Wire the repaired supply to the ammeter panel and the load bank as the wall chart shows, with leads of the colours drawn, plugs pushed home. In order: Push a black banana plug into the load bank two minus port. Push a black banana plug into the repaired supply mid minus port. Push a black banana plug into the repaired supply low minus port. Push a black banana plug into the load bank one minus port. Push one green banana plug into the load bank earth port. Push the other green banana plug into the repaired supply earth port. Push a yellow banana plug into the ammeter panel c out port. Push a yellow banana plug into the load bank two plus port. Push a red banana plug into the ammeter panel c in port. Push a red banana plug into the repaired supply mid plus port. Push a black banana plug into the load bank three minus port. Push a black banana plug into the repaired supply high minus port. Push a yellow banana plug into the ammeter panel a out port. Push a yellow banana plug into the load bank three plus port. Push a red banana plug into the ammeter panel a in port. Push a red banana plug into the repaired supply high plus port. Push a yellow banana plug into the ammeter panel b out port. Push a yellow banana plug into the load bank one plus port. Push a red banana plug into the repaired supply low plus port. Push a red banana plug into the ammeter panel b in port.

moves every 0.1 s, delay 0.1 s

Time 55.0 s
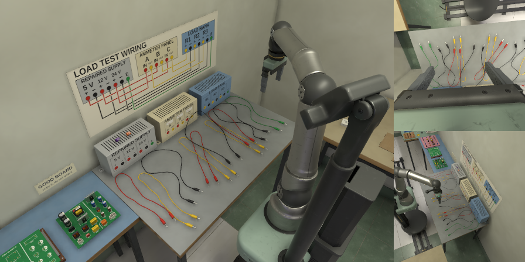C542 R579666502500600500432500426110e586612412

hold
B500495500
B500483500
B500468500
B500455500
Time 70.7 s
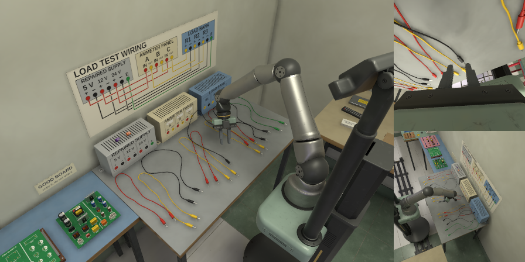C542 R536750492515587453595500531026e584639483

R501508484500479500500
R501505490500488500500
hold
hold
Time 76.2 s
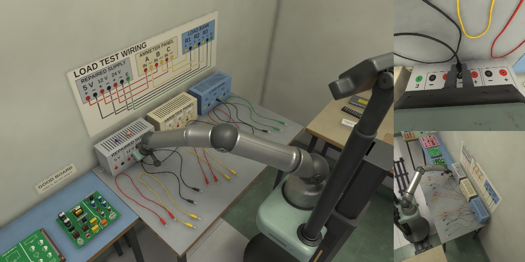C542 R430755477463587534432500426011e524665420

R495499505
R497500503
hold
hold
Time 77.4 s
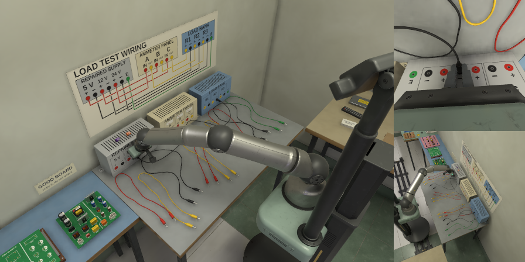C542 R426755481465588533432500426011e522670424

hold
hold
R500500500500500500500
hold
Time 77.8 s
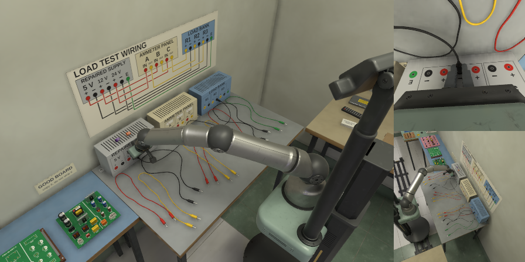C542 R426755481464587533432500426011e522670424

hold
hold
R500500500500500500516
hold
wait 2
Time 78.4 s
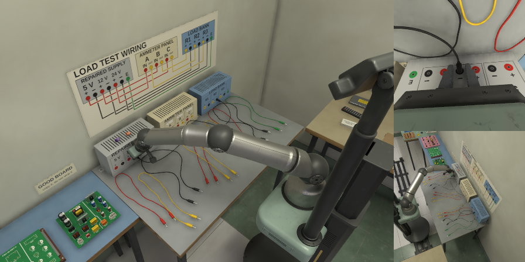C542 R426755481464587533432500426027e522670424

hold
R501498500
R502495498501500501500
R504491495
R508488492500499500500
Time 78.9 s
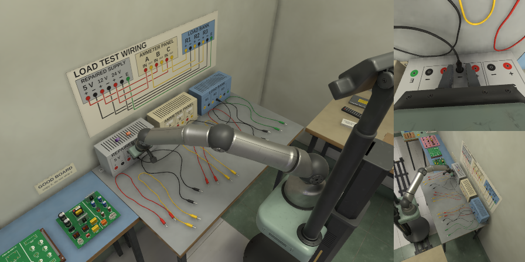C542 R427753480463587534432500426027e523667423

R512484489500493500500
R515483483500485500500
R518484479500476500500
R520488476500467499500
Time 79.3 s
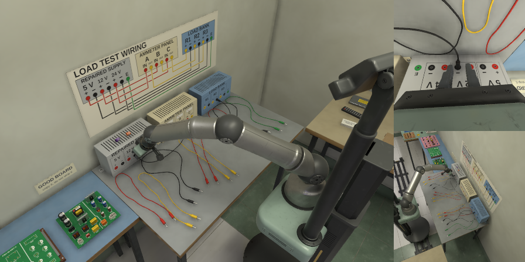C542 R432747474458586527446500416027e528657422

R522490474499460499500
R522492473499457500500
R523493473500455500500
R524495472499455500500
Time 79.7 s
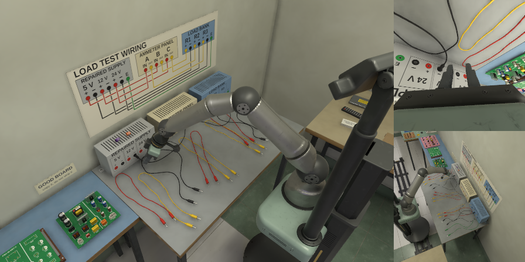C542 R444742461451587495512501401027e546641447

R525497472499456500500
R527499473499456500500
R527501473499455499500e508510528
R528502475499455499500e502513521
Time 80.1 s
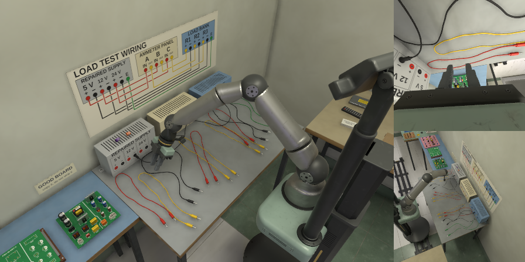C542 R455741449465587465572501430027e553643463

R529504475499455499500e498515517
R530505476499456499500e494516513
R529506477499456499500e491515508
R530508478499456499500e487515503
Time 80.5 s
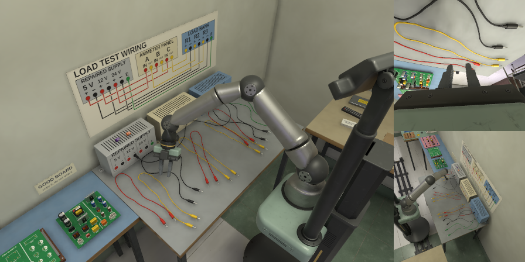C542 R467743440491587451598501483027e552647468

R529509479499456499500
R528510480500456500500
R528512482500456500500
R526512483500457499500
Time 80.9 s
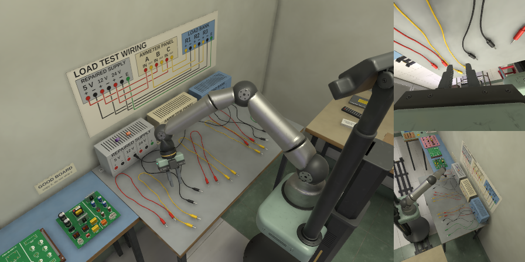C542 R482748430528587459583501556027e544654466

R521512487500460499500
R517511490500465500500
R512508494500475500500
R507505497500484500500
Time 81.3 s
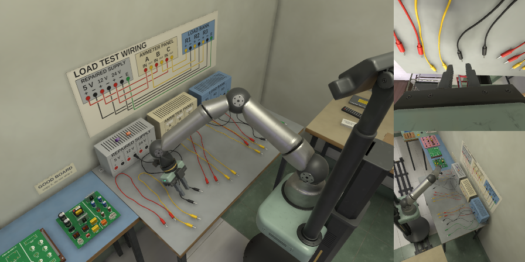C542 R489752425545587478544500590027e539658462

R503503499500492500500
hold
hold
R501505499
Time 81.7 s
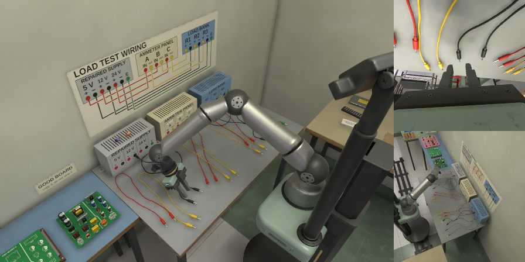C542 R490753425546587481537501593027e538658461

R503512498
R506522497
R508528497
R507524497
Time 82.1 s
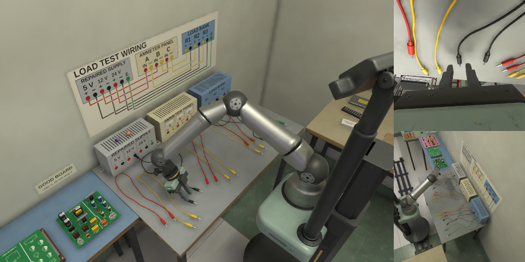C542 R492762424546587481537500593027e536662462

R504515498
R502507499
R501502500
hold
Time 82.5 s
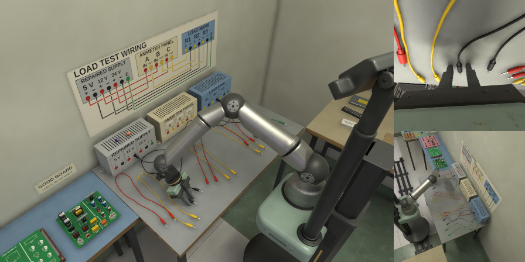C542 R494766424546587481537500593027e535663462

hold
R500500500500500500474
hold
hold
hold
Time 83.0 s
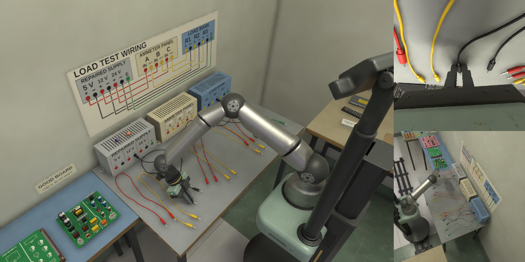C542 R494766424546587481537500593011e536663462

R500498500
R500495500
R499490500501504500500
R497484500501510499500
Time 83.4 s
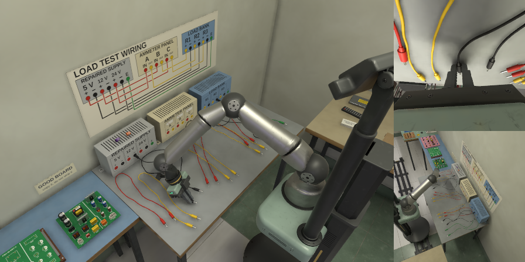C542 R494764424546587481538500592011e536662462

R492478501500518499500
R486473502500528499500
R480473504501536499500
R473476506501540499500
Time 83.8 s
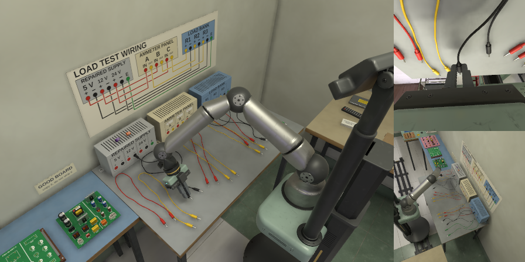C542 R489754424538586467567498574011e540657464

R469480508501542499500
R466483510501543499500
R464487512500543499500
R463491514500543498500
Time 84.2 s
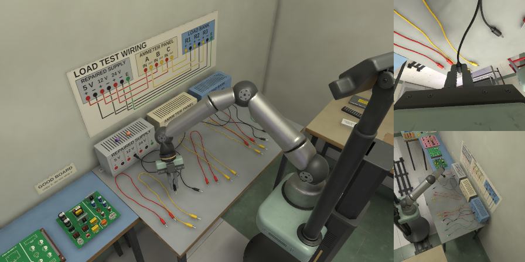C542 R475745428513587452598496518011e546651465

R463494515500543498500
R463496515500543499500
R463498518500543499500
R463500519499543499500
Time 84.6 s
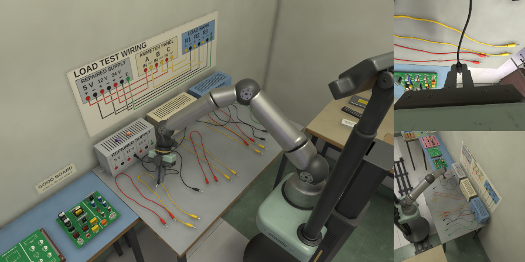C542 R458743434482587453588493453011e547648464

R464502520499543500500
R465503521500544500500
R466505522499544499500
R467508522499543499500
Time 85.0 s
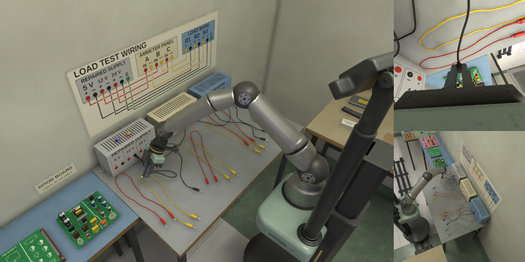C542 R442744443458586472540490409011e545646456

R469510523499543500500
R470511523499543500500
R472512524500542500500
R474513523500540501500
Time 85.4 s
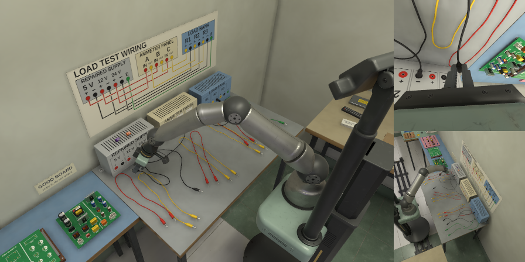C542 R428748454450586501475487404011e535650438

R477512520500534501500
R482512517501525500500
R488511511501515500500e486529482
R493508506501507501500
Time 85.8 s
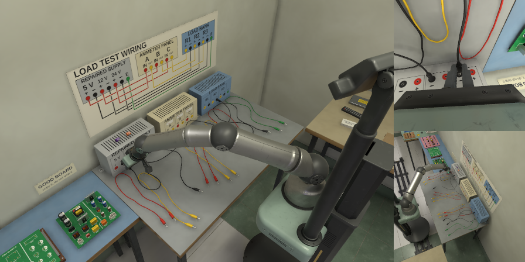C542 R419753462455586523436486425011e524664421

R497505503
R499502502500500500500
hold
hold
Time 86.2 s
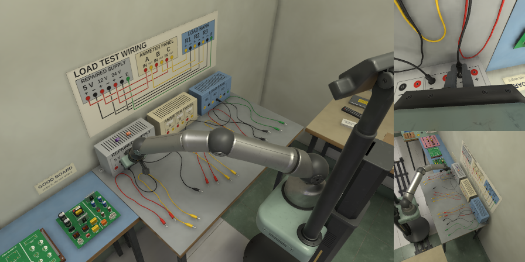C542 R418755464455586525433486427011e522669419

hold
R499500501
R498500502
R496500504
R495500505
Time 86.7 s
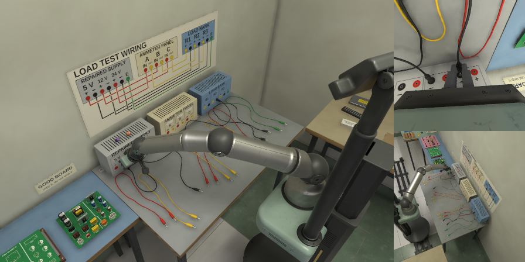C542 R417755464455586525433486427011e521671420

hold
hold
hold
R497500503
R494500506
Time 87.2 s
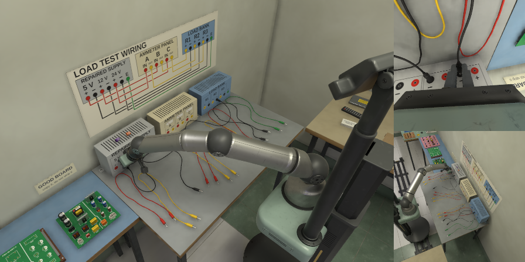C542 R416755465455586525433486427011e521671421

R492500508
R492500507
R492499507
R492500508
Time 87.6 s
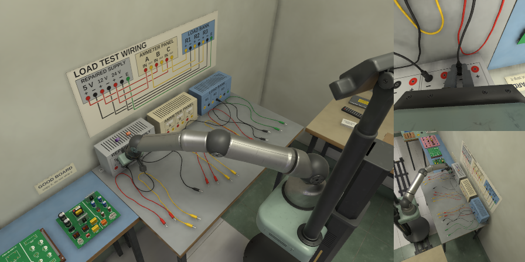C542 R414755467456587524433486427011e520675423

R494500505
R498500502
R499500501
hold
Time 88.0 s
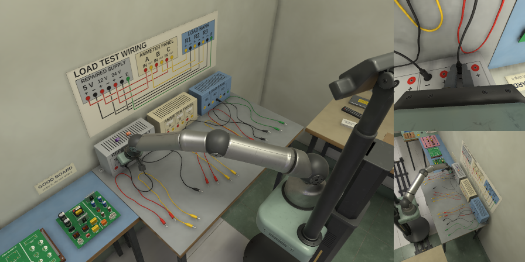C542 R413755468456586524433486427011e520675424

hold
R500500500500500500500
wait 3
R500500500500500500516
hold
hold
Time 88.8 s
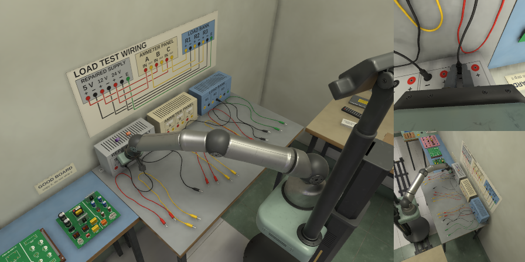C542 R413755468455586524433486427026e520675424

hold
hold
R501498499
R503495499501500500500
R506491497
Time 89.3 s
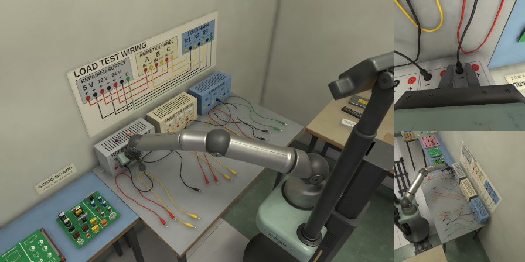C542 R414754467455586525433486427027e520675424

R510487495500499501500
R516484493500493500500
R521483490500485499500
R525485488501476499500
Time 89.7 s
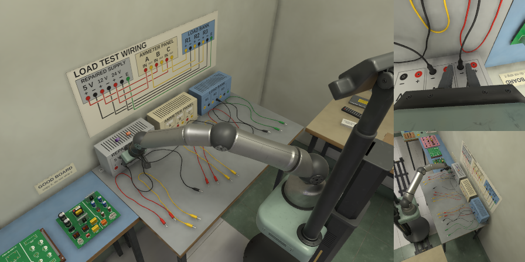C542 R419748465453586522439486422027e524665422

R528488486501467499500
R530490484501460499500
R531491484501457499500
R532493484501455500500
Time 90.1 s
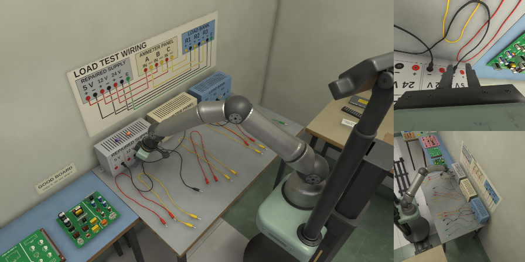C542 R434743458450586494494489401027e539646443

R533496485501455500500
R534497486501455500500
R535499485501455500500
R536501487500456501500e510507525
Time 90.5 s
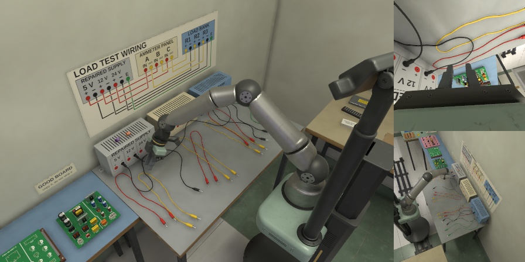C542 R449741451464587466559493420027e548646461

R537503488500456501500
R537504488500455500500
R537505490500455500500
R537507491500456501500
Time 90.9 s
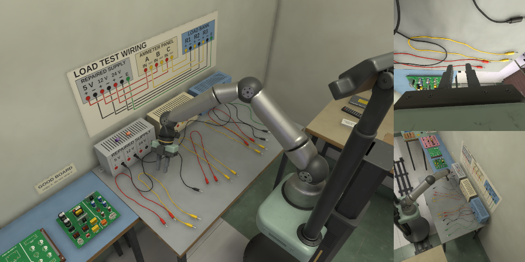C542 R465742446492587451597495474027e550649468

R538508492500456501500
R537509492500456501500
R536510493500456501500
R535511494499456501500
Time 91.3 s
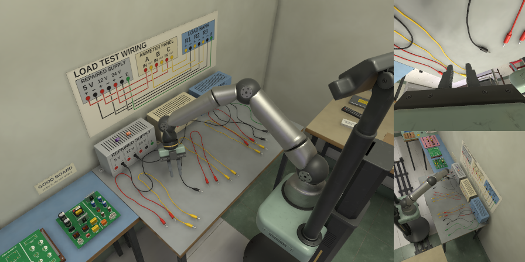C542 R482746443522587456591498540027e548652470

R533512495499456500500
R527512496499460500500
R521511497499465500500
R515508499499474500500
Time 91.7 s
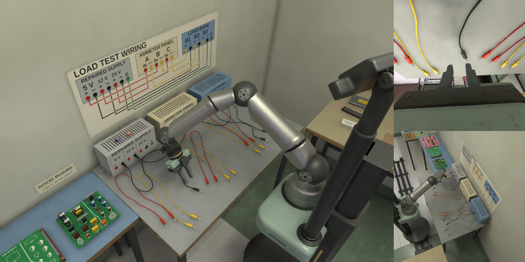C542 R493751441542587472556499583027e546654469

R509506499500484500500
R504503500500492500500
hold
hold
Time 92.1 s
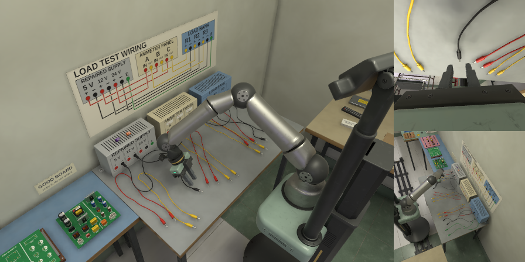C542 R496753441547587482537500593027e545655467

R502506499
R504513498
R506521498
R507527497
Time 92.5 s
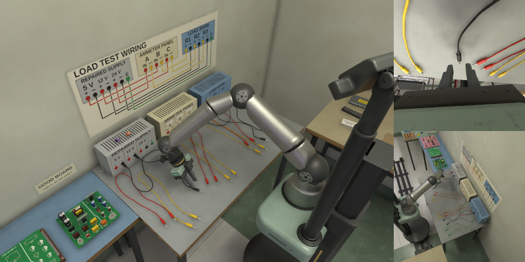C542 R498757440547586481537500593027e544656468

R506524498
R505516499
R502507499
hold
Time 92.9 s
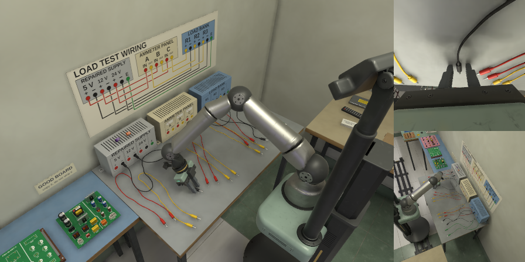C542 R500766440547586481537500593027e542660469

hold
hold
R500500500500500500474
hold
hold
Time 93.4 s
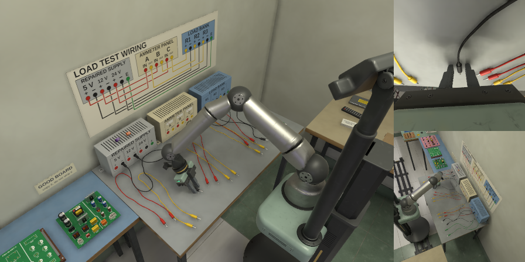C542 R500766439547586481537500593011e542660469

hold
R500497501
R500492501
R503485505500504500500
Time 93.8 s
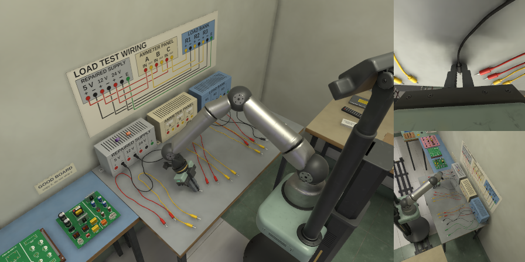C542 R500764440547587481537500593011e543659469

R506478512500510500500
R511474523500518500500
R515474534500528500500
R517476542500535500500
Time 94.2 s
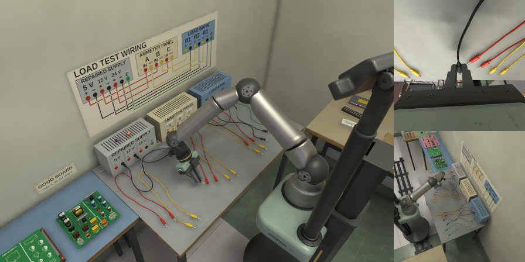C542 R503755447541587472556500583011e550653472

R518480547499540500500e544477515
R518485549499543500500e544480512
R517488551500543500500
R516490553500543500500
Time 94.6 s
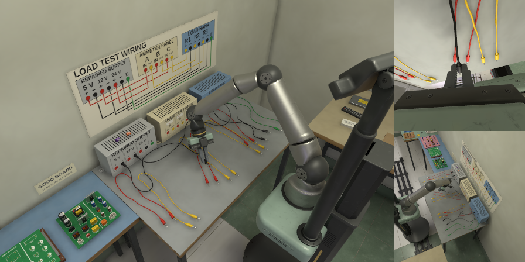C542 R511747468517587453594500534011e569643479

R515492555500543500500
R514494556500542500500
R514495557500543500500
R514497559500543500500
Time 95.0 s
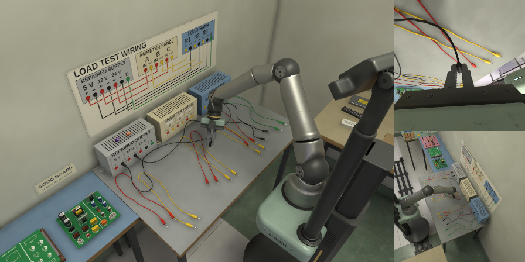C542 R517744493484587452595500469011e585638483

R514499560500543500500
R512500561500543500500
R512500562501543500500
R512502562501543500500
